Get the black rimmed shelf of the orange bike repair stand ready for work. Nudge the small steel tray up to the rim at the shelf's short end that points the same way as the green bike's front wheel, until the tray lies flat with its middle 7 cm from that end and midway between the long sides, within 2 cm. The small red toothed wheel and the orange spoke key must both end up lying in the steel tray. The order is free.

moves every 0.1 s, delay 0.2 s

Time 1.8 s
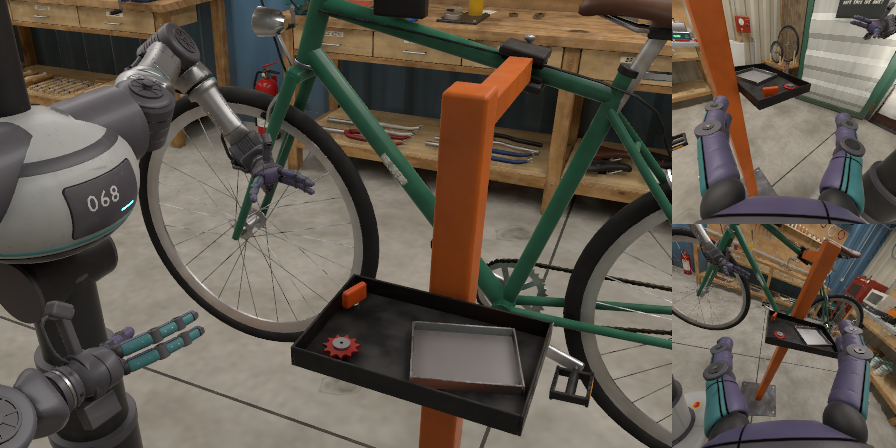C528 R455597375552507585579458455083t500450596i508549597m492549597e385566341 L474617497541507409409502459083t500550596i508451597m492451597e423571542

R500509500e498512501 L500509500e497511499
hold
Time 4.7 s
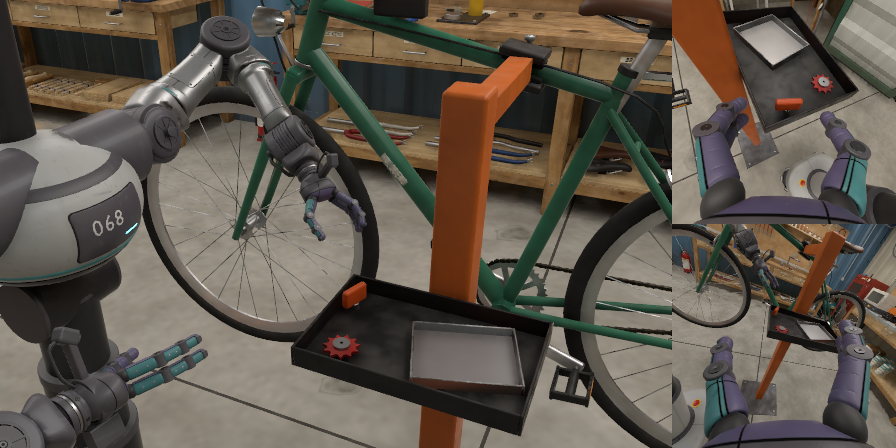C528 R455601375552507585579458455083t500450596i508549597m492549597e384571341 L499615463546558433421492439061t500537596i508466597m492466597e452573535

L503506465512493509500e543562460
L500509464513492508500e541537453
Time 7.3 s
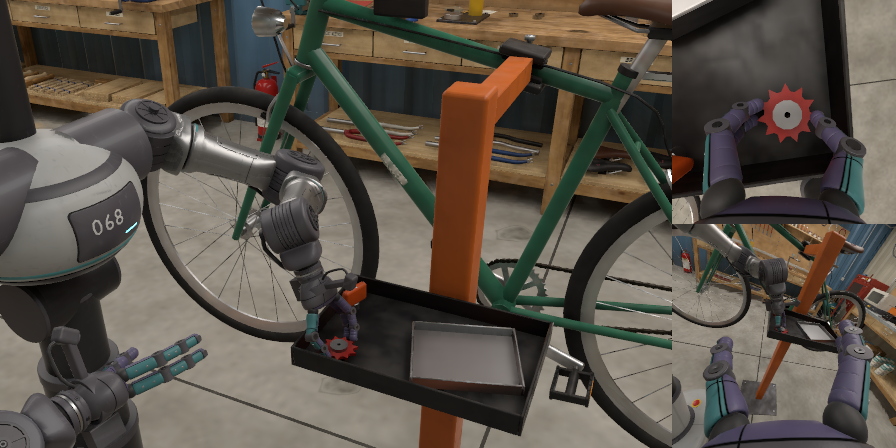C528 R455601375552507585579458455083t500450596i508549597m492549597e384571341 L497638427536589473439500421040t500527597i508479597m492474596e480608493

hold
L499501500t500499499i500502499m500501500
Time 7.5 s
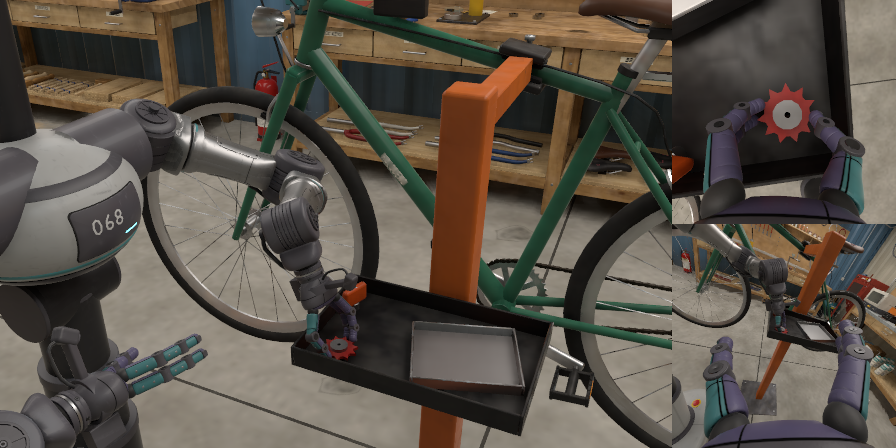C528 R455601375552507585579458455083t500450596i508549597m492549597e384571341 L497638427536589473439501421039t500527596i508479597m492474596e480608493

L499499500t500492499i500506499m500505500
Lt500487498i500510497m500509499
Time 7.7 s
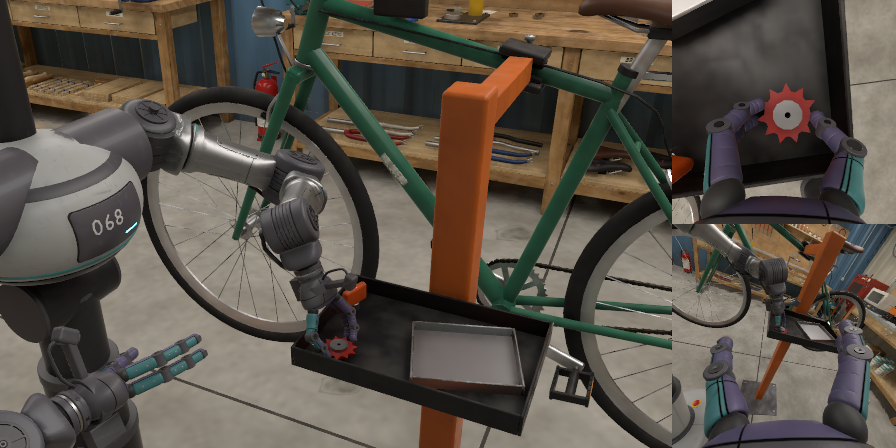C528 R455601375552507585579458455083t500450596i508549597m492549597e384571341 L497638427536589473439500421040t500528596i508479597m492474596e480608493

L500497500t500484497i500513497m500512499
L501490500t500491498i500511497m500505499
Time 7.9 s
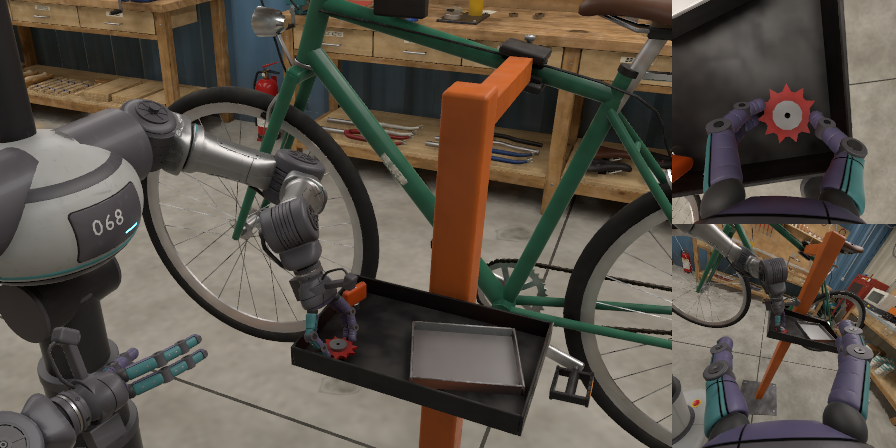C528 R455601375552507585579458455083t500450596i508549597m492549597e384571341 L497638427535590473439500421036t500525596i508479597m492477596e480608493

L503482500t500490498i500512497m500505499
L506478499e504492496
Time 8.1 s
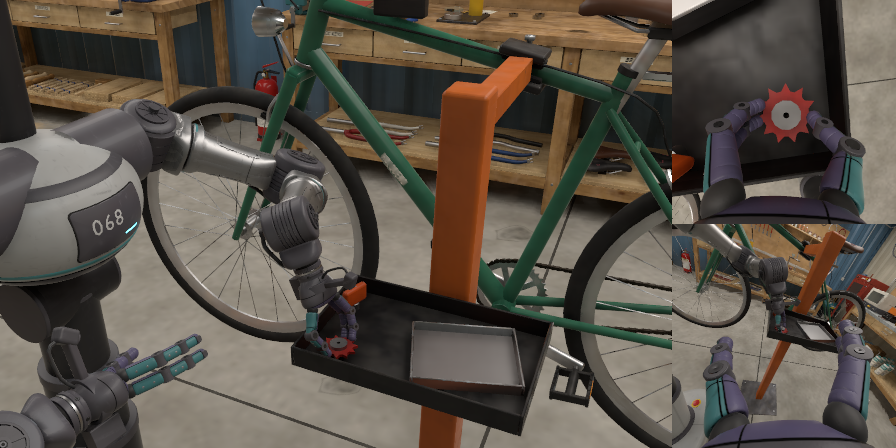C528 R455601375552507585579458455083t500450596i508549597m492549597e384571341 L497636427535590473439500421034t500525596i508480597m492478596e480607493

L508479499e504492495
L506486499e502496497
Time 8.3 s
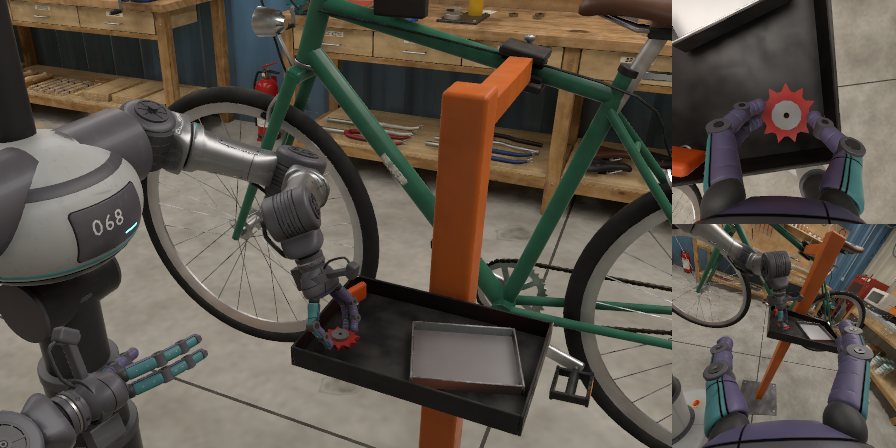C528 R455601375552507585579458455083t500450596i508549597m492549597e384571341 L499632427535590473439500421035t500525596i508480597m492478596e481605493

Le501498499
hold
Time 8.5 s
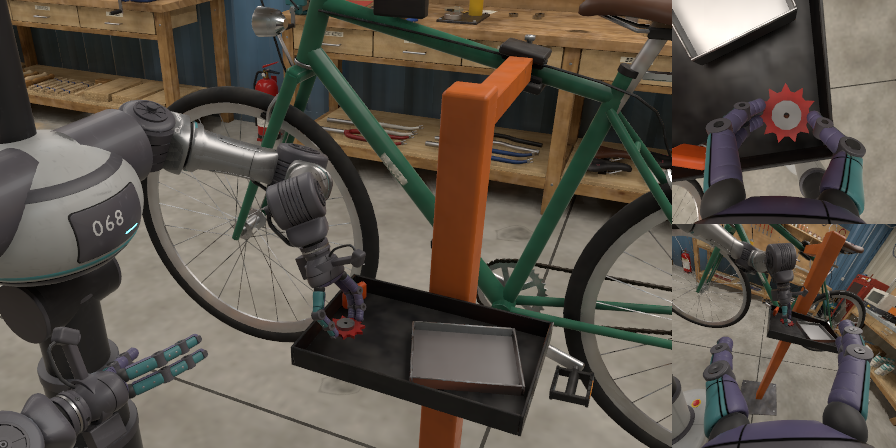C528 R455601375552507585579458455083t500450596i508549597m492549597e384571341 L500628426535590473439500421035t500525596i508480597m492478596e481604492

hold
L509500498500499499500
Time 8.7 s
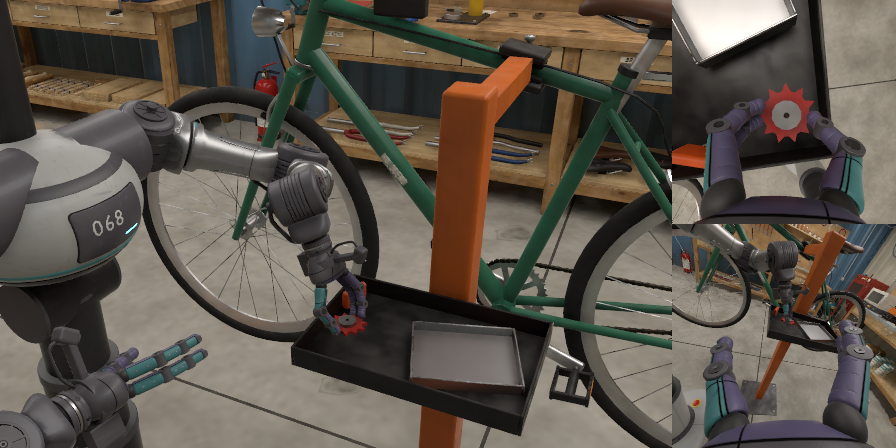C528 R455601375552507585579458455083t500450596i508549597m492549597e384571341 L500628426535590473439500421035t500525596i508480597m492478596e482604492

L521500496499497498500
L533500493499494497500
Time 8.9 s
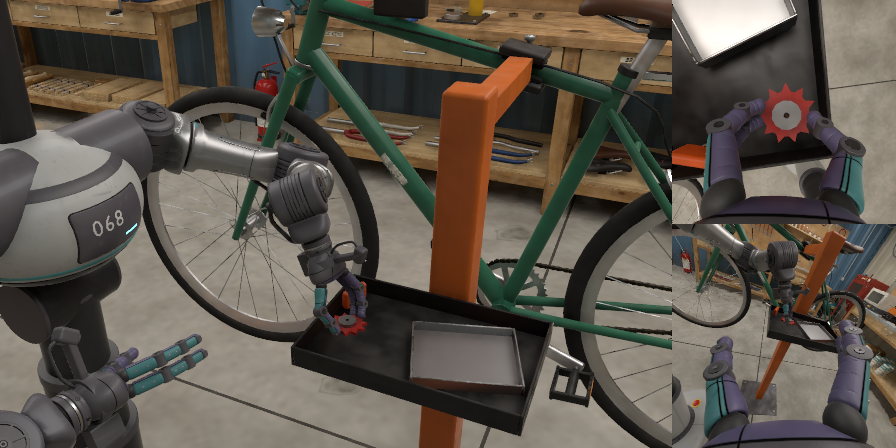C528 R455601375552507585579458455083t500450596i508549597m492549597e384571341 L502628426536589473440500420035t500525596i508480597m492478596e482604491

L542500491498492496500
L547500490497490495500
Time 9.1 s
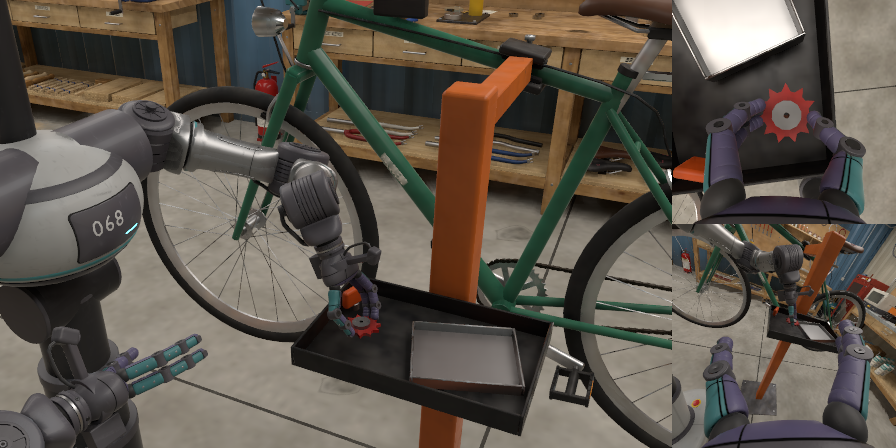C528 R455601375552507585579458455083t500450596i508549597m492549597e384571341 L509628425539588474443501418035t500525596i508480597m492478596e482603489

L548499490497489494500t500487498i500513497m500506499e501498476
L548500490497489494500t500486497i500514497m500507499
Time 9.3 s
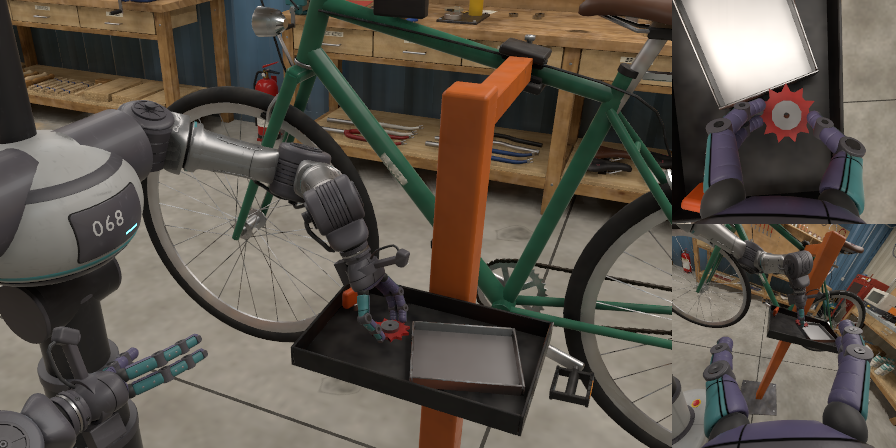C528 R455601375552507585579458455083t500450596i508549597m492549597e384571341 L519628422544586475449501414035t500525596i508480597m492478596e483602485

L548502490497490494500t500485496i500515496m500508498
L543509491497492495500
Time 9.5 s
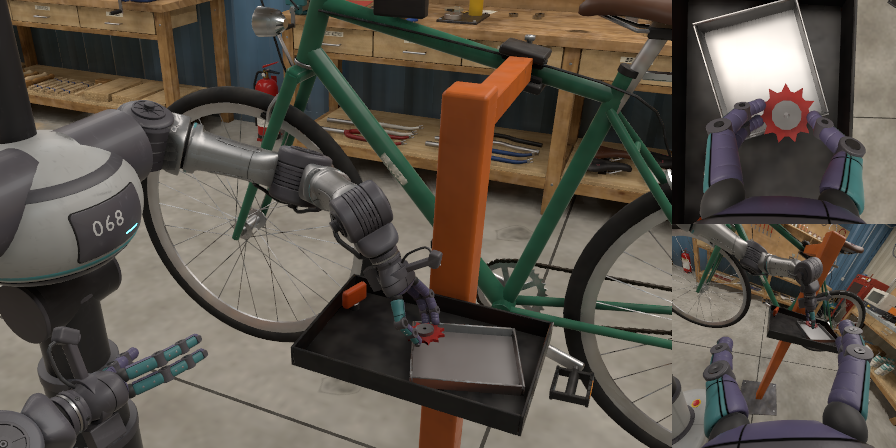C528 R455601375552507585579458455083t500450596i508549597m492549597e384571341 L530629420549584477457501410034t500525596i508480597m492479596e483601479

L535517492497494496500
L521520496498496497500m500508499
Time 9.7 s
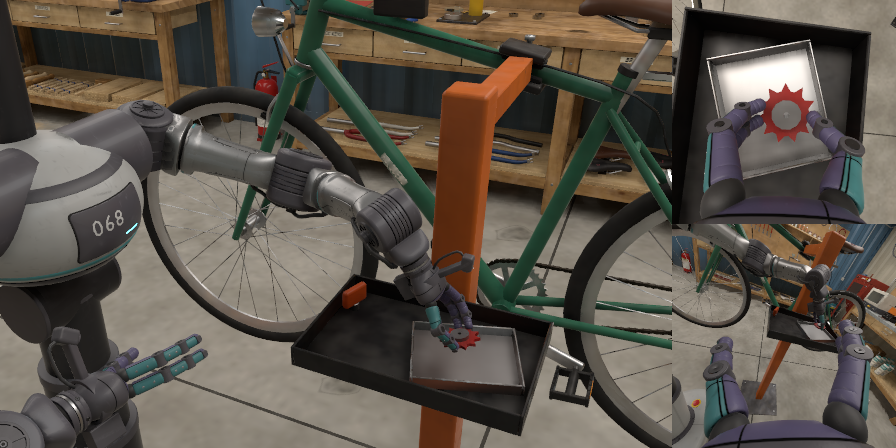C528 R455601375552507585579458455083t500450596i508549597m492549597e384571341 L540630418553582479462500407034t500524596i508480597m492479596e483599471

L509518499
L502511500t500488497i500513496m500506499
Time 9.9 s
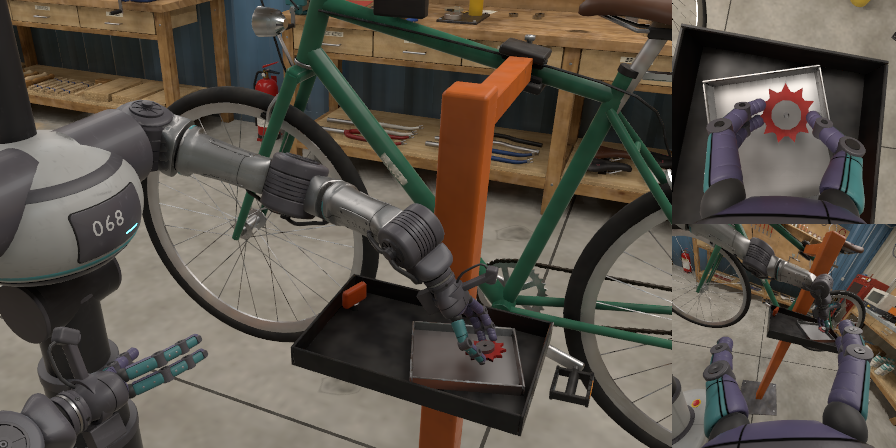C528 R455601375552507585579458455083t500450596i508549597m492549597e384571341 L545635417556580479466500406034t500524596i508480597m492479596e481599465

Lt500490498i500512497m500505499
hold
